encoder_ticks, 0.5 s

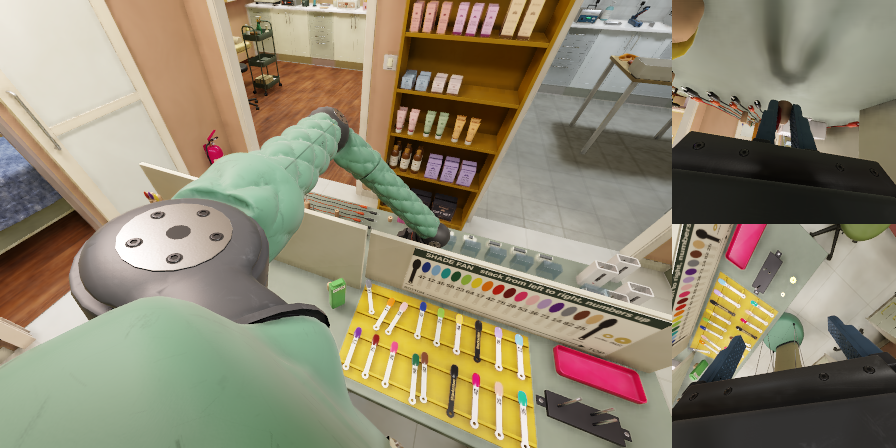R joints 93 64 -87 126 -86 93 -107, 618 -284 1303, 0 0 -100, -17 -98 0, 110. L joints 77 44 -123 87 70 -93 -9, 666 471 859, -33 65 -68, -89 -45 0, 17. Torso joints 917. Base. Head 53 46. Camera 114 63 1677, 41 55 -72, 80 -60 -1
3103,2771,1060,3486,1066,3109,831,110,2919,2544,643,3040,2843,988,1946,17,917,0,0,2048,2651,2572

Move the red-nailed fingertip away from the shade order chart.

3103,2771,1060,3485,1066,3109,830,110,2906,2535,644,3023,2840,991,1947,0,917,0,0,2048,2650,2571
